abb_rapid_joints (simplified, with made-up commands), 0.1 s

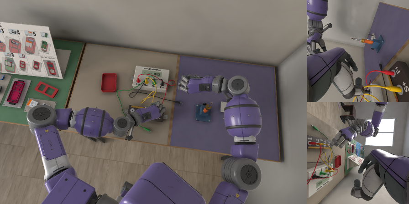R joints 114 13 -77 42 140 -73 -137, 645 64 286, 46 67 -59, -79 61 8, 10, tips 18 29 106, 17 65 108, 6 43 74, -10 40 66. L joints 98 63 -100 128 -9 -42 43, 527 140 133, 73 13 -67, -44 85 -31, 10, tips 17 -29 106, 18 -65 108, 6 -43 74, -10 -41 66. Torso joints 421. Base. Camera 247 15 1068, 29 15 -94, 46 -89 1
T_ROB_R: MoveAbsJ [114.2,12.8,-76.5,42.2,140.1,-73.4,-136.8], v10, fine, tool0;
T_ROB_R: g_MoveTo 9.9;
T_ROB_R: Set_thumb [17.6,29.3,106.0];
T_ROB_R: Set_index [17.5,65.1,107.6];
T_ROB_R: Set_middle [6.3,43.3,74.1];
T_ROB_R: Set_ring [-10.2,40.3,65.8];
T_ROB_L: MoveAbsJ [98.4,63.2,-99.6,128.4,-8.6,-41.5,43.0], v10, fine, tool0;
T_ROB_L: g_MoveTo 10.5;
T_ROB_L: Set_thumb [17.5,-28.8,106.3];
T_ROB_L: Set_index [17.7,-65.2,107.8];
T_ROB_L: Set_middle [6.0,-43.3,73.9];
T_ROB_L: Set_ring [-10.3,-40.5,65.8];
Set_torso [421.3];
Set_base [0.0,0.0,0.0];

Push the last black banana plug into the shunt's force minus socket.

T_ROB_R: Set_thumb [17.6,29.0,106.3];
T_ROB_R: Set_index [17.4,64.7,107.6];
T_ROB_R: Set_middle [6.4,43.3,73.5];
T_ROB_R: Set_ring [-10.3,41.0,65.1];
T_ROB_L: MoveAbsJ [97.7,60.4,-96.9,127.0,-4.0,-46.0,48.0], v150, fine, tool0;
T_ROB_L: Set_thumb [16.9,-28.9,106.3];
T_ROB_L: Set_index [17.7,-65.0,107.7];
T_ROB_L: Set_middle [5.7,-43.6,73.7];
T_ROB_L: Set_ring [-10.3,-40.8,65.0];
Set_base [0.0,0.2,0.0];
